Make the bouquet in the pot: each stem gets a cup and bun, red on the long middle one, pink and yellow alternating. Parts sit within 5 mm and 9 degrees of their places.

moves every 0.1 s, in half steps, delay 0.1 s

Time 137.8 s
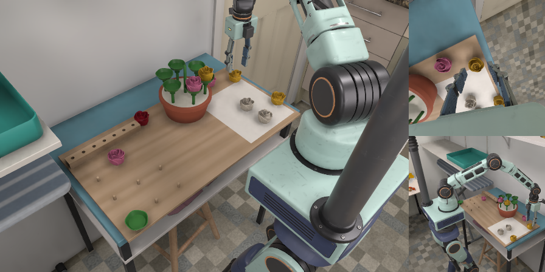C545 R535679524500600500583500556060e547556455

R495520502
R495532502
R497538501
R500534500
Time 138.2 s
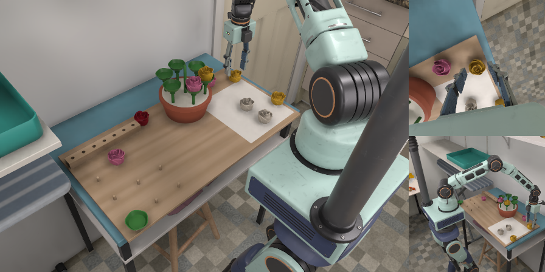C545 R534684524500600500583500556060e546559456

R500526500
R500514500
hold
hold
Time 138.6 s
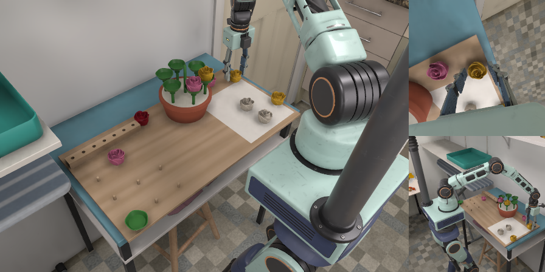C545 R534689525500600500583500556060e546563458

R500500500500500500479
hold
hold
hold
hold
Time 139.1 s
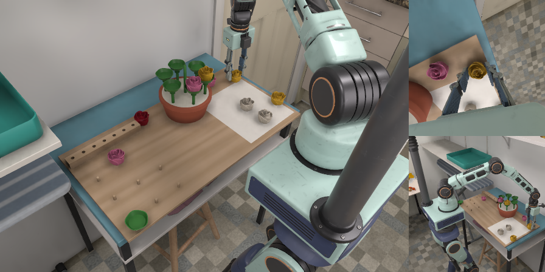C545 R534688525500600500583500556045e546563458

hold
R500494500
R498480499
R497456496
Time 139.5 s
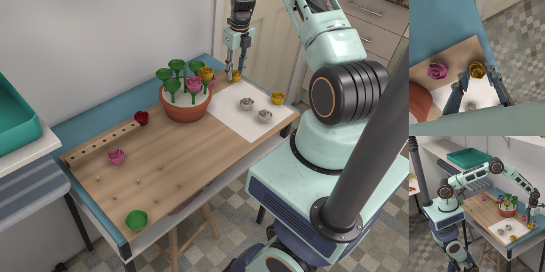C545 R534688525500600500583500556041e546563458

R493430492500498500500
R485412486500496500500
R473406473500494500500
R463406462500494500500
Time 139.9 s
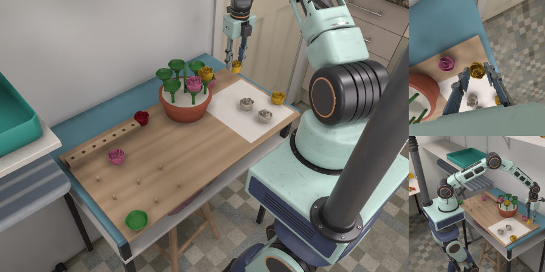C545 R532674523500600501582500557041e546553453

R456414454498494499500
R448422448497494501500
R442432441497492501500
R438438436498492499500
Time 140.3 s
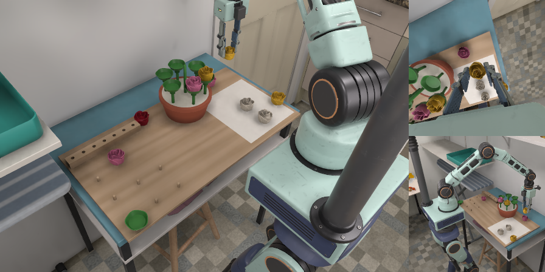C545 R523656513500600501580500561041e543538442

R437444434498492499500
R435450433500494500500
R430456428500492500500
R430464428498492499500
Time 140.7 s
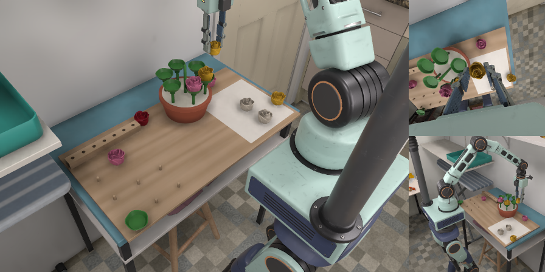C545 R509643498500600501576500565041e540528429

R427470426497492501500
R427478426499492502500
R426486424500492500500
R429500427498490499500
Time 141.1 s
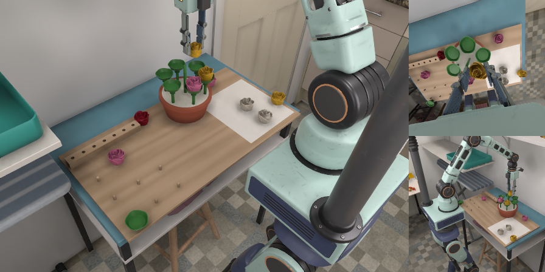C545 R493636482500600501572500570041e536522419

R435516433498490499500
R453528450497492501500
R475530474499494502500
R491522491
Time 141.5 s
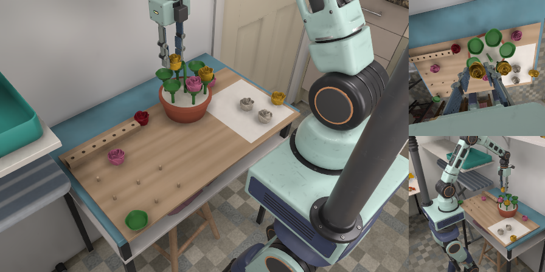C545 R480639468500600500567500574041e531522415

hold
hold
R502500501
hold
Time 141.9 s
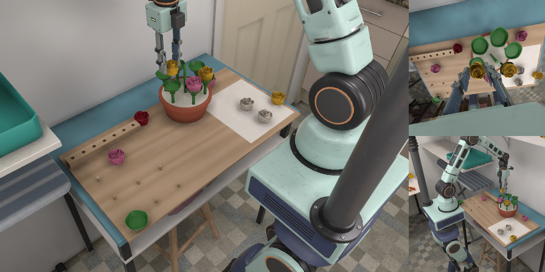C545 R479642467500600500566500575041e530523415

R501504498
R502514496
R503526495
R502538492
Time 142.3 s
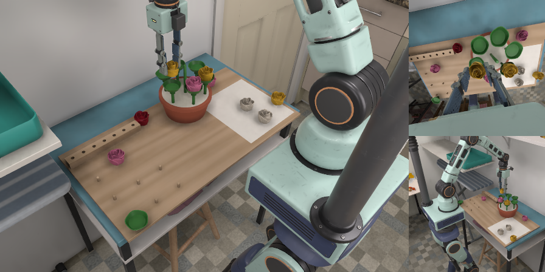C545 R479643466500600500566500575041e529523415

R502542492
R502538496
R502530501
R502520501
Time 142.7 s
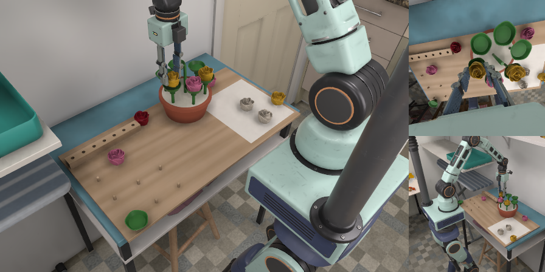C545 R479652465500600500566500575041e527526417

R500512500500500500515
hold
hold
hold
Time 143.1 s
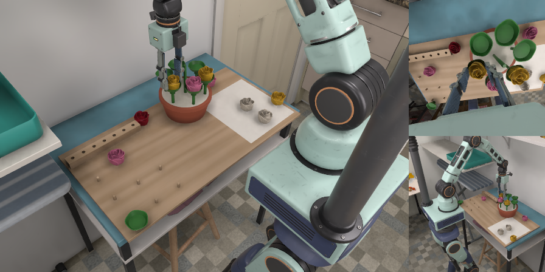C545 R479655465500600500566500575052e526527419

hold
hold
R500486500
R500472500
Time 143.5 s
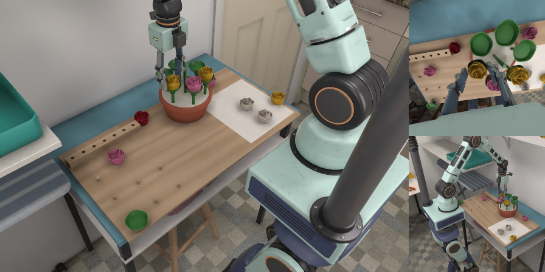C545 R479654465500600500566500575056e526527419

R502456501
R504446506
R515444529
R532454553500500500505
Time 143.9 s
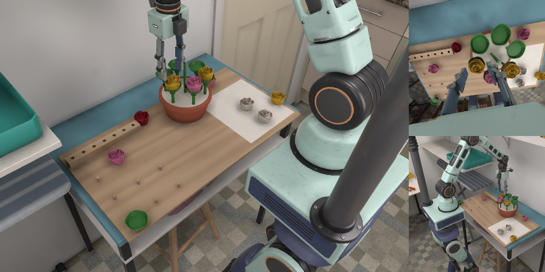C545 R480644466500600500566500575056e529524416

R545474576e514506522
R551492587
R554508591
R554518591
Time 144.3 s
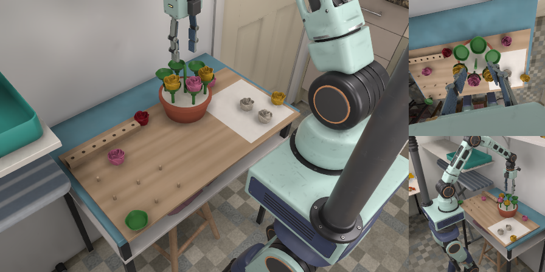C545 R490639483500600500566500575061e533524420

R553528588
R549534586
R549542586
R546550578
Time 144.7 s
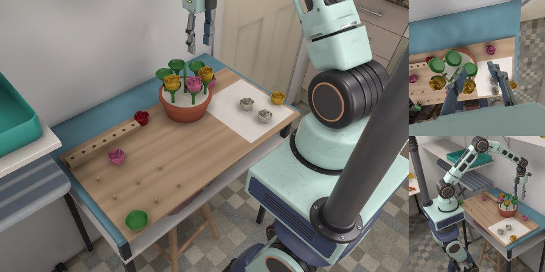C545 R501646503499600500566501575061e535532432

R538558563
R528566547
R515568528
R505568509
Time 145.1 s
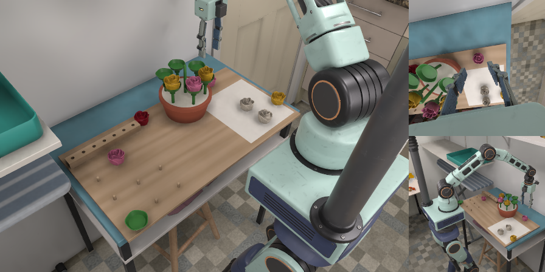C545 R509659515500600499566501575061e537544444

R500576500
R498580499
R500562500
R500538500
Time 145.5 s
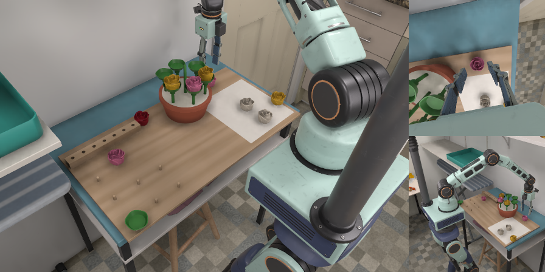C545 R509675516500600500566500575061e535553449

R500516500
hold
hold
hold
hold
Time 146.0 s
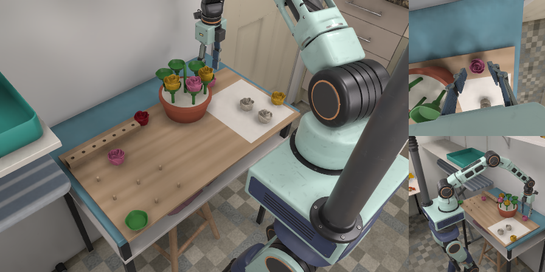C545 R509679516499600500566500575061e535556451

R502510496498500499500
R504522495
R504532497
R503538499
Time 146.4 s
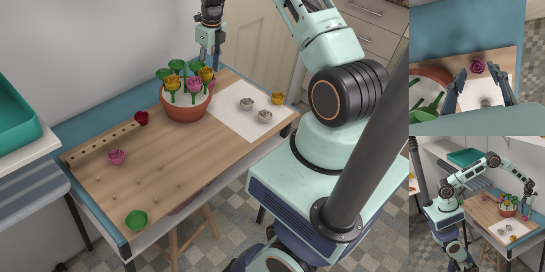C545 R510682516500600500566500575061e535558451

R500536500
R499524502
R500512500
hold
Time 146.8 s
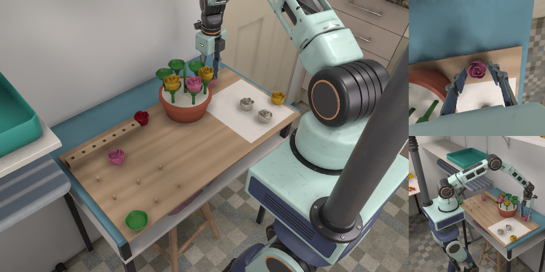C545 R510688516500600499566500575061e534562453

hold
R500500500500500500478
hold
hold
hold
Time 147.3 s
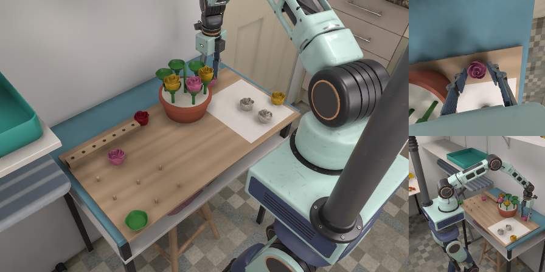C545 R510689515500600500566500575053e534562453

hold
hold
R500498500
R500486500
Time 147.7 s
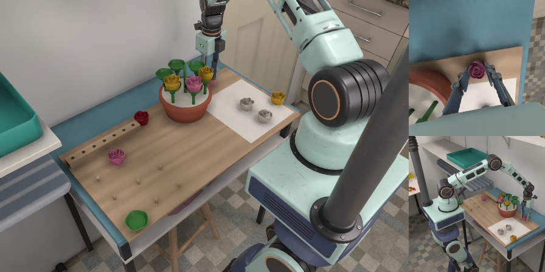C545 R510689515500600500566500575042e534562453

R500468500
R500440500
R498416499
R491398496
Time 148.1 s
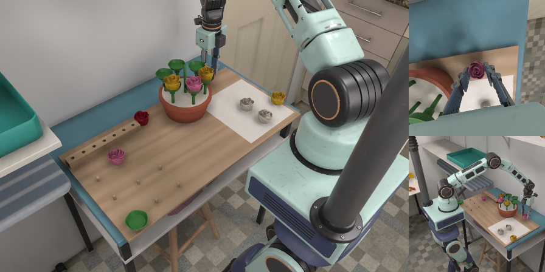C545 R510682515500600500566500575041e535558452

R486394489
R475396479
R466400470
R454412458
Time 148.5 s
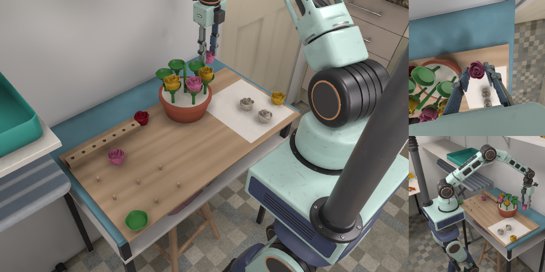C545 R507659513500600500566500575041e536544444

R442422450
R432436443
R429448436
R424466432500500500500
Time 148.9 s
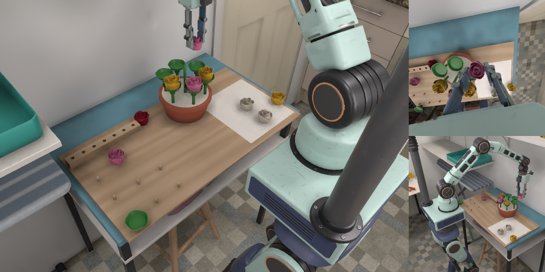C545 R497643504500600500566500575041e533534433

R421482430
R425502435
R433516441
R457524461
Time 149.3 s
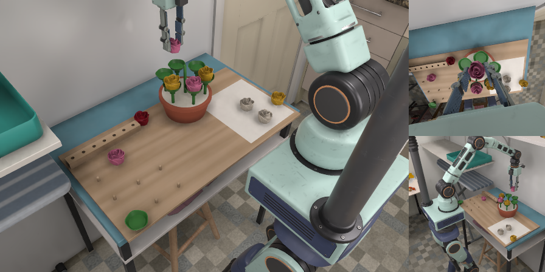C545 R480637489500600500566500575041e527531424

R478526481
R494516495
hold
hold
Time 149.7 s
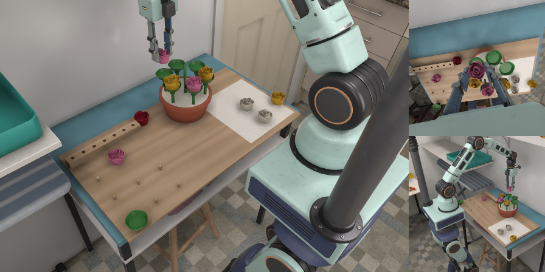C545 R472642481500600500566500575041e524532423

hold
R501510498
R503520495
R504534491
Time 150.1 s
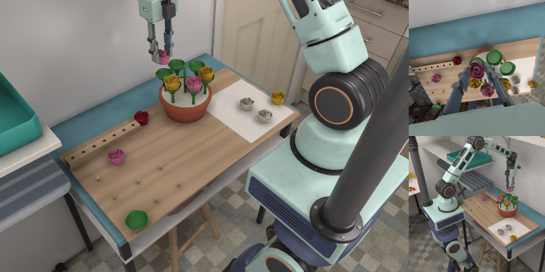C545 R472643481500600500566500575041e524532423

R504542491
R501542494
R499532497
R501524498
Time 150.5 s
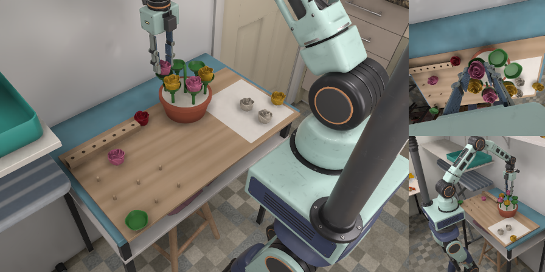C545 R472652479500600500566500575041e522534425

R503516499500500500515
R500508500
hold
hold
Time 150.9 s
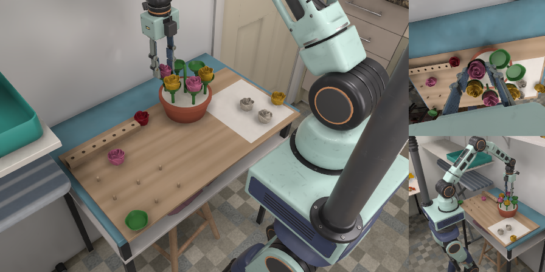C545 R472655479500600500566500575053e521536426

hold
hold
R500486500
R502468501
R512442503500502500500
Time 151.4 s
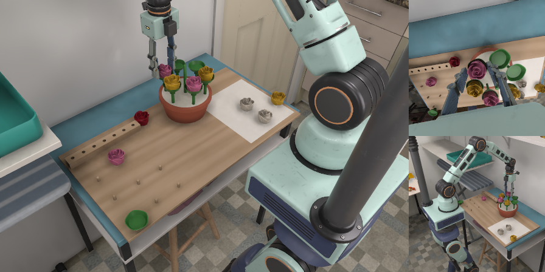C545 R472654479500600500566500575056e521535425

R527426504500506500505
R558434508500508500500
R588456512500510500500
R605480513500512500500
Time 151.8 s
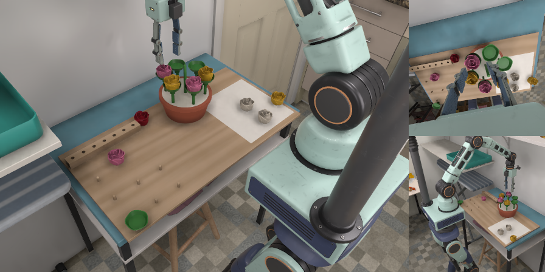C545 R477641480500600500568500573057e528528421

R609498513498510499500
R609510513498508499500
R608518515499508497500
R607524512501510498500
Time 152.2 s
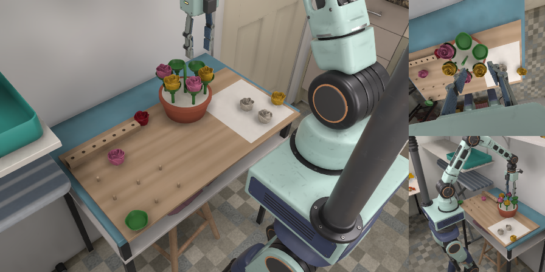C545 R502639483499600500574501568061e539521420

R606530511500508500500
R606534511500508500500
R603538512498508499500
R603544512499508497500
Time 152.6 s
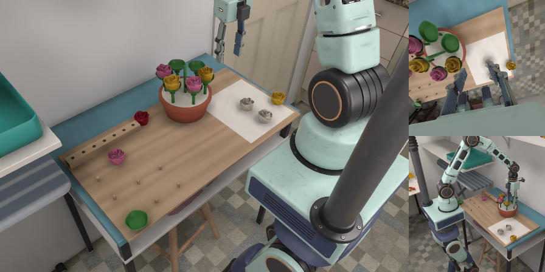C545 R526645486499600500578500563061e547520422

R599546512501508498500
R597550512500508500500
R597554512500508500500
R594560512501508498500
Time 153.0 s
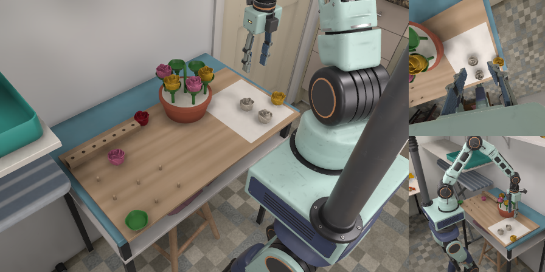C545 R548655489500600500582500558061e554523429

R586566511501508498500
R574572507500508500500
R557570506500508500500
R534556503501506498500
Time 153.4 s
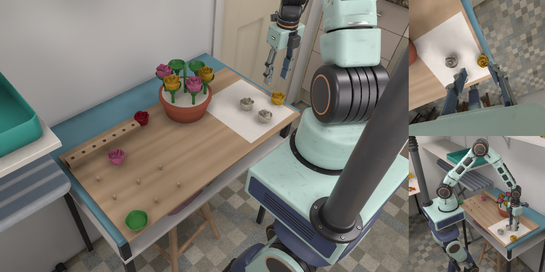C545 R567670492500600499585501552061e563530439

R513538502501504498500
R504518502
hold
hold
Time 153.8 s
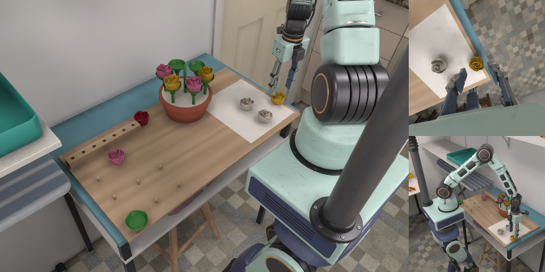C545 R571679492500600499587500550061e565536445

hold
R497510501
R496520503
R496532503
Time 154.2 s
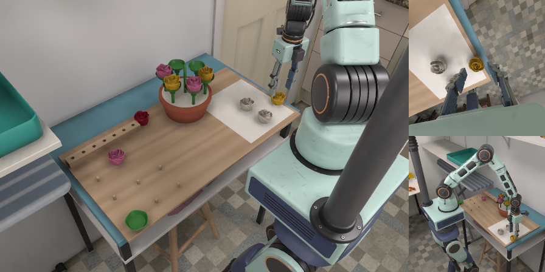C545 R571680492500600500587500550061e565536445

R497538501502500501500
R500534500
R500526500
R500514500
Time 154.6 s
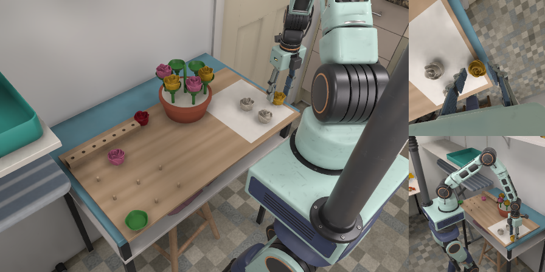C545 R571687493500600500587500550061e565541449

hold
hold
R500500500500500500478
hold
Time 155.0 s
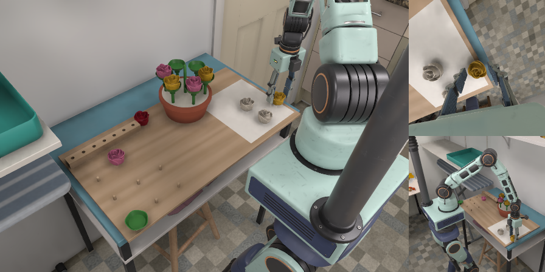C545 R571688493500600500587500550061e565543450

hold
hold
hold
hold
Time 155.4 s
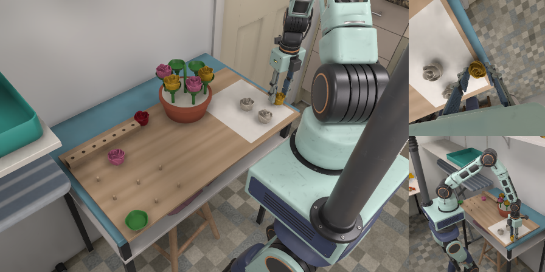C545 R571688493500600500587500550042e565543450

R498498499
R498488499
R496474500500502500500
R477460502500506500500
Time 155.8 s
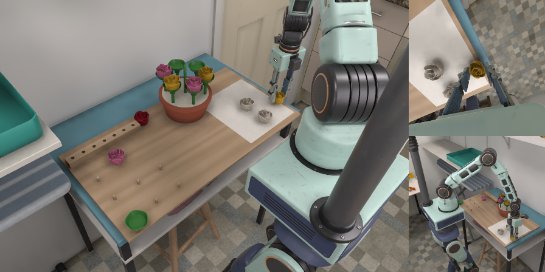C545 R571687493500600500587500549041e565542449

R455448500500510500500
R434438503500510500500
R420436503498510499500
R413436504498510499500
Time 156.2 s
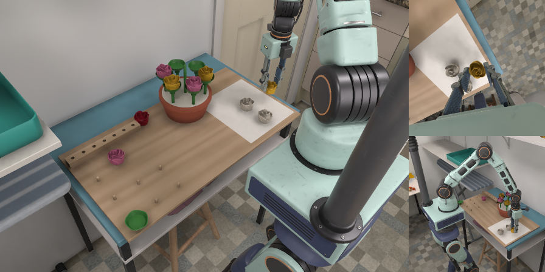C545 R559675493500600500590500544040e559535443

R410438503500508500500
R410440503500508500500
R410444503500510500500
R406446505500510500500
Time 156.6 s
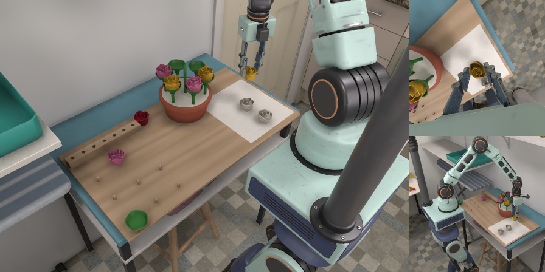C545 R540661493500600500593500537040e548529434

R407448504500508500500
R405448503500508500500
R405452503500510500500
R403454504500510500500
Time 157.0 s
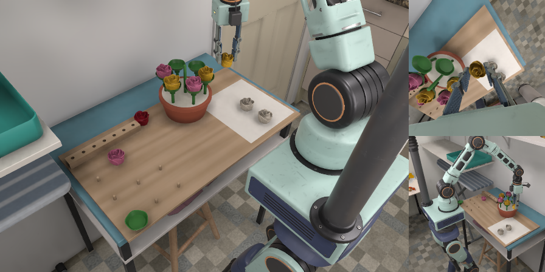C545 R519650494500600500595500531040e539527428

R400456505500510500500
R398460504502510501500
R399466502501510503500
R408482502499510502500e454526498
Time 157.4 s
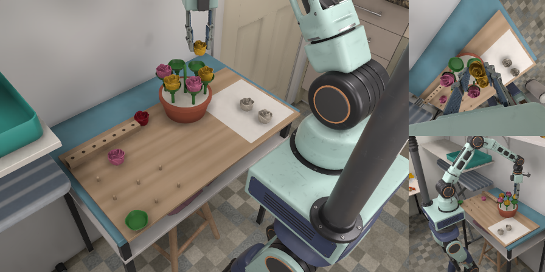C545 R497640494501600500597499523040e530529425

R420498503500510500500
R448514501502508501500
R477518502501506503500
R495512502
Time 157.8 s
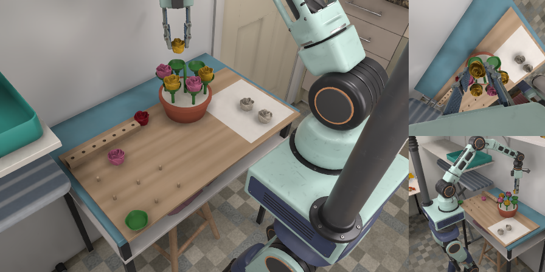C545 R483641494501600500599499516040e522535425

R499504502
hold
hold
R499508497
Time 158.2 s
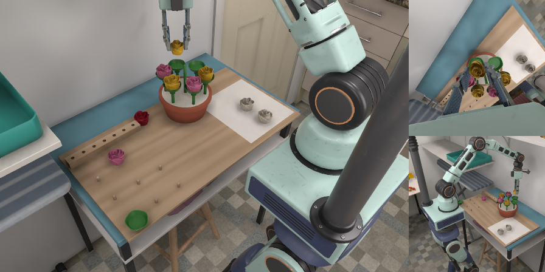C545 R482642495500600500599500516040e521535425

R498520495
R496534489
R496544489
R497542492
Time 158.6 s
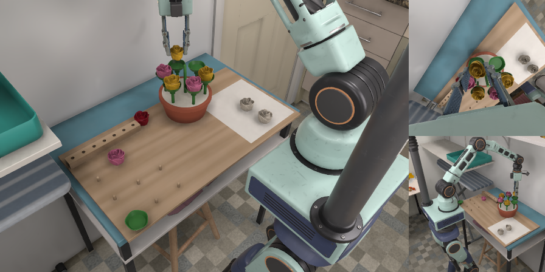C545 R482647493500600500599500516040e520536426

R498532499
R500524500
R502518501500500500515
hold
